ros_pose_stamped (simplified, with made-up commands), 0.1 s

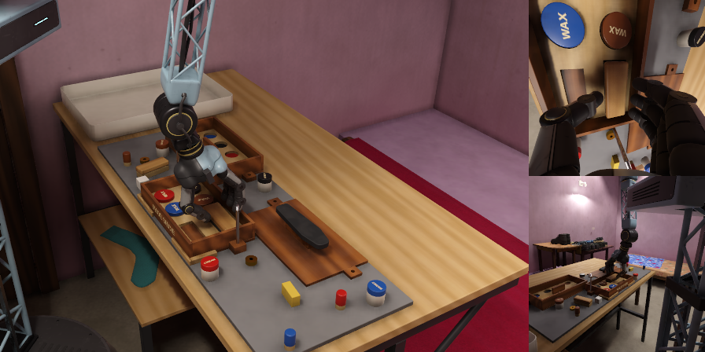R 548 159 81, 24 23 -94, 72 61 33, 46, tips 0 -36 176, 30 34 178, 0 34 178, -30 34 178. Camera 889 -1025 891, -16 85 -51, 98 20 2
pose: {position: {x: 0.5479, y: 0.1595, z: 0.0808}, orientation: {x: 0.411, y: 0.896, z: 0.157, w: 0.065}}
gripper: {position: 0.0460}
thumb: {thumb_x: 0.0000, thumb_y: -0.0355, thumb_z: 0.1756}
index: {index_x: 0.0303, index_y: 0.0336, index_z: 0.1781}
middle: {middle_x: 0.0000, middle_y: 0.0337, middle_z: 0.1782}
ring: {ring_x: -0.0303, ring_y: 0.0339, ring_z: 0.1782}

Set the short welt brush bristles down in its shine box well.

pose: {position: {x: 0.5392, y: 0.1680, z: 0.1257}, orientation: {x: 0.471, y: 0.869, z: 0.145, w: 0.048}}
gripper: {position: 0.0465}
thumb: {thumb_x: 0.0000, thumb_y: -0.0355, thumb_z: 0.1757}
index: {index_x: 0.0303, index_y: 0.0331, index_z: 0.1780}
middle: {middle_x: 0.0000, middle_y: 0.0332, middle_z: 0.1781}
ring: {ring_x: -0.0303, ring_y: 0.0333, ring_z: 0.1781}
